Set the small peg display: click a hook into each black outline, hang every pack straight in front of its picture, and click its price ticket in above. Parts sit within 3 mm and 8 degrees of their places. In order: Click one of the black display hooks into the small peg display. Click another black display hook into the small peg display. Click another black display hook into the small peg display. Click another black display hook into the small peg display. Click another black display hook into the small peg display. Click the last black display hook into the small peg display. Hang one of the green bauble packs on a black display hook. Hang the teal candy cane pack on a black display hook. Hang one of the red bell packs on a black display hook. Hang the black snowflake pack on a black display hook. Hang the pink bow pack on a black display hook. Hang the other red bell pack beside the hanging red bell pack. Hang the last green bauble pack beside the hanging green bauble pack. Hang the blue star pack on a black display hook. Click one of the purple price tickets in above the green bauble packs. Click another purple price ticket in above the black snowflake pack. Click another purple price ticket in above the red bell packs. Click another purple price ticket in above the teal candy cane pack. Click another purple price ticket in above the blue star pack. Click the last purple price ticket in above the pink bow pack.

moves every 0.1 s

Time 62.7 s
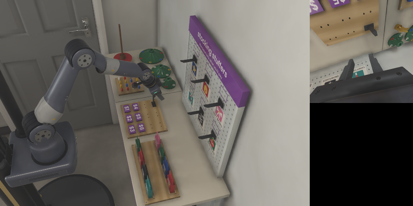C545 R511758523536590522470489595044e432655473

R482515530492499516500
R484515526491500516500
R487515520491501515500
R489514514491502514500
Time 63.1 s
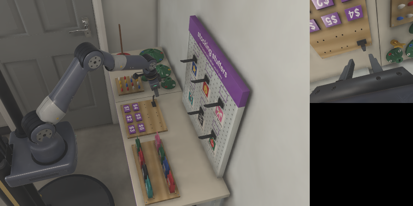C545 R504765535514599510472495596044e437667484

R491512508492503512500
R494508503494502508500
R497504500496501505500
R498501499498501503500
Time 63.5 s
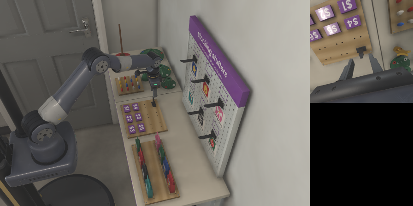C545 R502769538501600499476501597044e441676489

hold
hold
R500506499500500500482
R500515499
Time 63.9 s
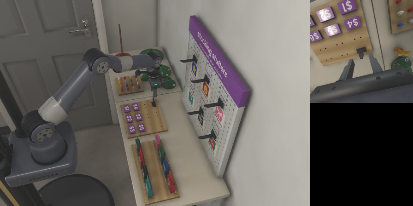C545 R502770538500600499476501597040e442677490

R499527499
R499534498
R499535498501500500500
R499530499
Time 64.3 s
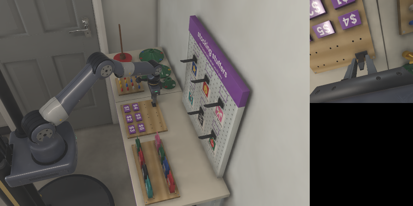C545 R502784537499600499476501597026e444684492

R499519499
R499509499
hold
hold
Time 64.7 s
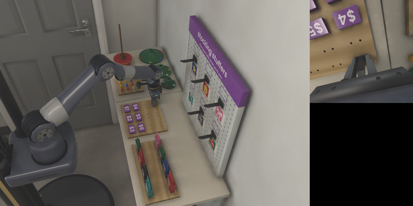C545 R502789538500600500476500597026e445686493

R500500499500500500474
hold
hold
R499501498
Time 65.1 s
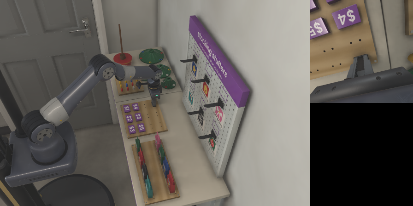C545 R502789538500600500476500597016e446687493

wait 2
R499500498
R499496498
R499490499
R500482499501500499500
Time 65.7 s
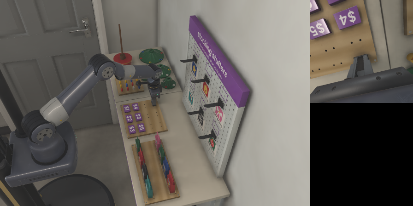C545 R502787538500600500476500597015e445686492

R501477499503499497500
R503477499507498494500
R506480500510498492500
R509483498512498489500
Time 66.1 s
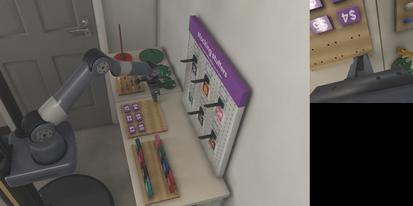C545 R503779538507599509474493596015e442676488

R511485496512498487500
R513484493512498485500
R515483492512499485500
R517482490511501484500
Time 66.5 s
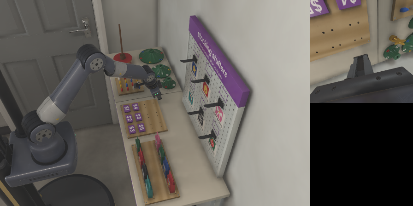C545 R510771535530591529468481593015e439666481

R519482489510502483500
R521482488509502482500
R521482488507502482500
R521482487506503482500
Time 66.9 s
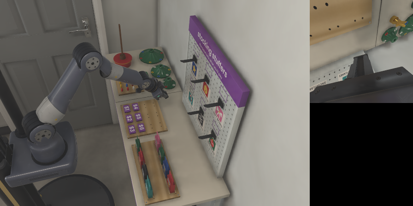C545 R519764530553576537466479592015e437661476

R521482487506503482500
R521484487505503482500
R522484486504504481500
R522484486503505481500
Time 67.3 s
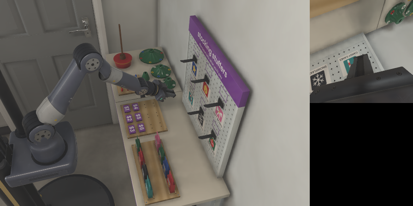C545 R529757525574556539465482592015e438660474

R520485487502505482500
R519486488502505481500
R518487490501505481500
R516488491500505481500
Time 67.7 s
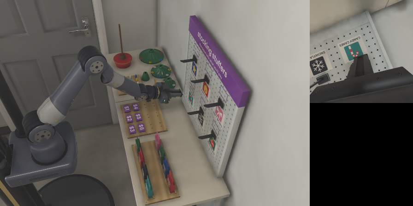C545 R537751520589532534468490594015e441664475

R515488492500505481500
R513490494500505482500
R512491496500505483500
R511494498500505486500
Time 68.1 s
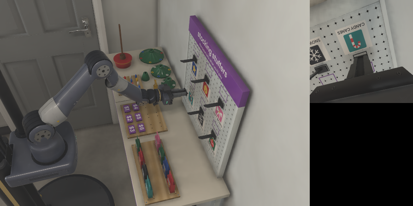C545 R543748518596508527473498596015e446672478

R510496499500504489500
R507497500500502494500
R505498500500501497500
hold
